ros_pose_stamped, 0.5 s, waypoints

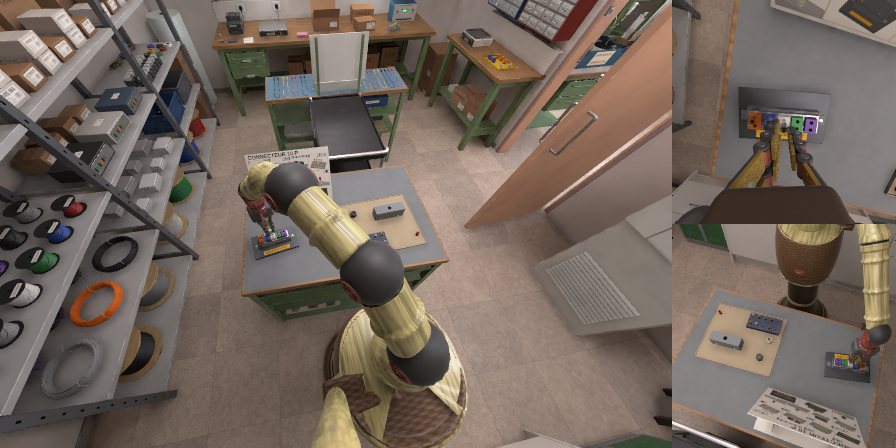R 636 364 129, -1 -1 -100, 26 -97 0, 10. Base. Camera 48 183 1027, 52 -12 -85, -22 -98 1
pose: {position: {x: 0.6360, y: 0.3644, z: 0.1287}, orientation: {x: 0.992, y: 0.129, z: -0.003, w: 0.003}}
gripper: {position: 0.0103}
base: {forward: 0.0000, left: 0.0000, turn_left: 0.000}

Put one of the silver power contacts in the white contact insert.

pose: {position: {x: 0.6369, y: 0.3647, z: 0.1237}, orientation: {x: 0.992, y: 0.129, z: -0.003, w: 0.003}}
gripper: {position: 0.0054}
base: {forward: 0.0002, left: 0.0000, turn_left: 0.000}
